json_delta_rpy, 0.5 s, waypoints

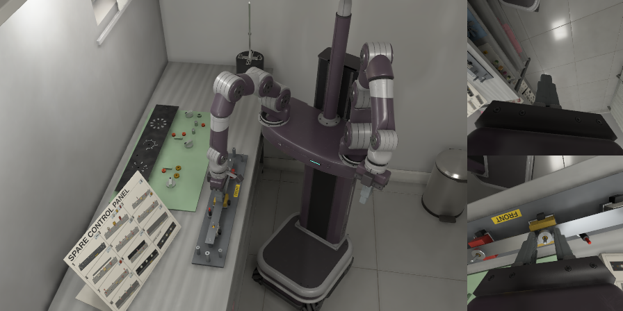R 393 -205 885, 0 0 -100, 92 39 0, 35. L 289 331 1143, 21 0 -98, 0 100 0, 0. Base. Camera 1307 664 2309, -55 -47 -69, -63 78 -3

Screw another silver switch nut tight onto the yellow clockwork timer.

{"right": {"position": {"x": 0.2, "y": -0.4, "z": 0.9}, "rotation": {"roll": 0.0, "pitch": 0.0, "yaw": 66.3}}, "left": {"position": {"x": -0.1, "y": 0.1, "z": 0.0}, "rotation": {"roll": 0.1, "pitch": -0.9, "yaw": 0.1}}, "base": {"forward": 0.1, "left": 0.0, "turn_left": 0.0}}
